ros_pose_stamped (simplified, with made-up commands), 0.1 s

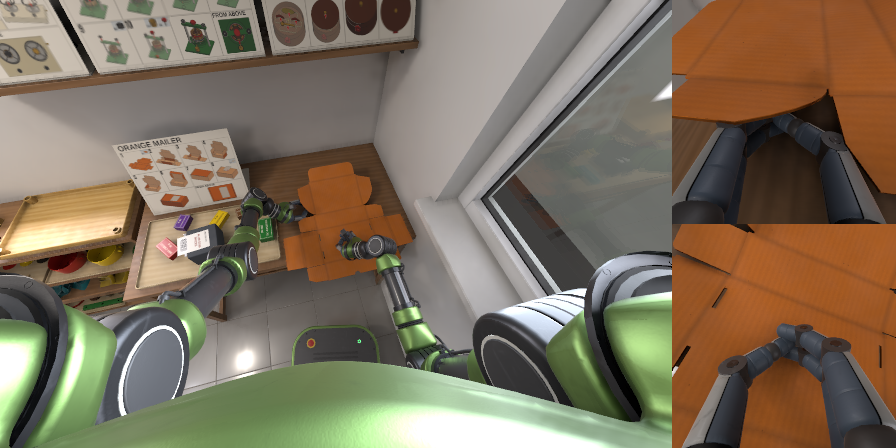R 504 -45 843, 70 25 -67, 52 -82 25, 0, tips 0 3 141, 12 1 145, -12 2 143. L 660 105 838, 48 -76 -44, -84 -25 -47, 0, tips 0 -3 141, 12 -2 144, -12 -3 144. Base. Head -2 60. Camera 95 -1 1666, 50 -2 -86, -3 -100 0
right_pose: {position: {x: 0.5043, y: -0.0446, z: 0.8426}, orientation: {x: -0.861, y: -0.304, z: -0.407, w: 0.001}}
right_gripper: {position: 0.0000}
right_thumb: {thumb_x: 0.0000, thumb_y: 0.0031, thumb_z: 0.1408}
right_index: {index_x: 0.0115, index_y: 0.0014, index_z: 0.1446}
right_middle: {middle_x: -0.0115, middle_y: 0.0019, middle_z: 0.1426}
left_pose: {position: {x: 0.6597, y: 0.1047, z: 0.8383}, orientation: {x: 0.603, y: -0.599, z: 0.513, w: 0.119}}
left_gripper: {position: 0.0000}
left_thumb: {thumb_x: 0.0000, thumb_y: -0.0028, thumb_z: 0.1410}
left_index: {index_x: 0.0115, index_y: -0.0016, index_z: 0.1443}
left_middle: {middle_x: -0.0115, middle_y: -0.0028, middle_z: 0.1442}
base: {forward: 0.0000, left: 0.0000, turn_left: 0.000}
head: {pan: -0.035, tilt: 1.046}

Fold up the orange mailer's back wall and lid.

right_pose: {position: {x: 0.5013, y: -0.0449, z: 0.8265}, orientation: {x: -0.866, y: -0.304, z: -0.397, w: 0.004}}
right_thumb: {thumb_x: 0.0000, thumb_y: 0.0191, thumb_z: 0.1297}
right_index: {index_x: 0.0115, index_y: -0.0144, index_z: 0.1358}
right_middle: {middle_x: -0.0115, middle_y: -0.0143, middle_z: 0.1356}
left_pose: {position: {x: 0.6577, y: 0.1000, z: 0.8379}, orientation: {x: 0.594, y: -0.605, z: 0.514, w: 0.129}}
left_thumb: {thumb_x: 0.0000, thumb_y: -0.0198, thumb_z: 0.1297}
left_index: {index_x: 0.0115, index_y: 0.0136, index_z: 0.1361}
left_middle: {middle_x: -0.0115, middle_y: 0.0136, middle_z: 0.1361}
base: {forward: -0.0001, left: 0.0001, turn_left: 0.000}
head: {pan: -0.037, tilt: 1.044}
